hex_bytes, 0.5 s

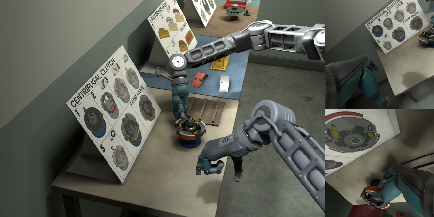R 75 743 1073, 17 8 -98, -1 100 8, 4, tips 16 33 124, 17 59 125, 7 45 63, -10 43 56. L 142 643 686, 0 100 0, 97 0 -24, 56, tips 15 2 124, 15 -95 126, 6 -44 74, -10 -40 66. Base. Camera 802, 0 55 84, 100 -1 0

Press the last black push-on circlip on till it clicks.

80880D821800800800FFF80F80B8018008008008008008008008008008008008008008008006AC800800800800800800800800800800800800800800800
